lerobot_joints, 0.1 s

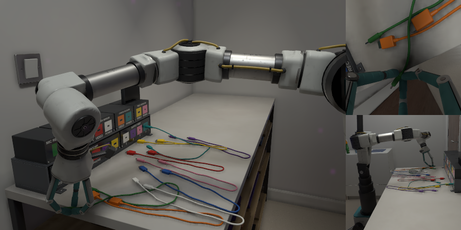R joints 103 0 -102 69 -105 88 132, 653 90 3, 34 -25 -91, -40 83 -38, 4, tips 0 -16 198, 2 1 197, -5 3 200. Torso joints 247. Base. Camera 199 548 393, 37 -89 -25, -93 -38 -1
{"j1.pos": 103.2, "j2.pos": -0.1, "j3.pos": -101.7, "j4.pos": 68.7, "j5.pos": -105.1, "j6.pos": 87.6, "j7.pos": 131.7, "grip.pos": 2, "thumb_x.pos": 0.0, "thumb_y.pos": -16.3, "thumb_z.pos": 198.2, "index_x.pos": 2.4, "index_y.pos": 0.7, "index_z.pos": 197.3, "middle_x.pos": -5.3, "middle_y.pos": 2.5, "middle_z.pos": 199.7, "t1.pos": 246.7, "forward.pos": 0.0, "left.pos": 0.0, "turn_left.pos": 0.0}

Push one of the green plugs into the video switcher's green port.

{"j1.pos": 102.6, "j2.pos": -0.2, "j3.pos": -101.9, "j4.pos": 68.1, "j5.pos": -105.2, "j6.pos": 87.2, "j7.pos": 131.5, "grip.pos": 4, "thumb_x.pos": 0.0, "thumb_y.pos": -5.3, "thumb_z.pos": 195.2, "index_x.pos": -8.8, "index_y.pos": -4.9, "index_z.pos": 192.8, "middle_x.pos": 10.0, "middle_y.pos": -6.1, "middle_z.pos": 193.0, "t1.pos": 246.3, "forward.pos": -0.3, "left.pos": -0.1, "turn_left.pos": 0.0}
